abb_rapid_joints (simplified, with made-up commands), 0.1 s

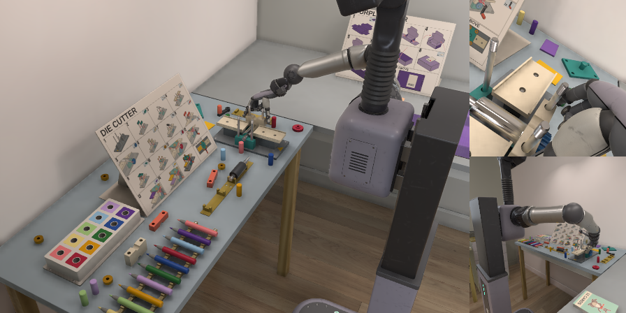R joints 122 80 35 97 -65 -26 4, 502 -317 78, 0 39 -92, 100 1 0, 57, tips 13 -8 104, 13 86 105, 5 37 56, -8 35 49. Torso joints 764. Base. Camera -142 1049 1007, 38 -71 -59, -88 -47 0
MoveAbsJ [122.5,79.8,34.6,96.7,-65.0,-26.0,4.5], v10, fine, tool0;
g_MoveTo 56.7;
Set_thumb [13.3,-7.7,104.1];
Set_index [12.8,86.5,104.7];
Set_middle [5.2,36.8,56.3];
Set_ring [-8.2,34.9,49.4];
Set_torso [763.9];
Set_base [0.0,0.0,0.0];

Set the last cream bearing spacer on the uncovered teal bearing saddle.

g_MoveTo 55.8;
Set_thumb [13.4,-7.9,104.3];
Set_index [12.9,86.6,104.9];
Set_middle [5.2,36.3,61.3];
Set_ring [-8.2,33.9,53.8];
Set_base [0.2,0.0,0.0];
